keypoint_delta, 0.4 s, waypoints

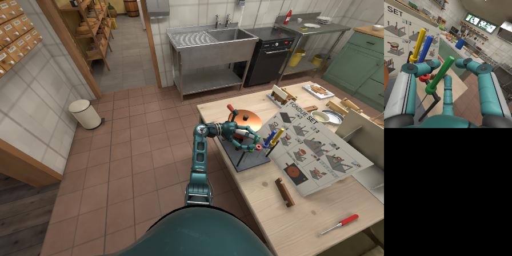R 277 506 372, 89 3 -45, -45 0 -89, 36, tips 0 -26 152, 23 13 152, -23 13 152. Base. Head 9 49. Camera 1558, 0 75 66, 100 0 0

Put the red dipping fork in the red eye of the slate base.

R424486518502551556520551539t500500500i500500500m500500500 B500500500
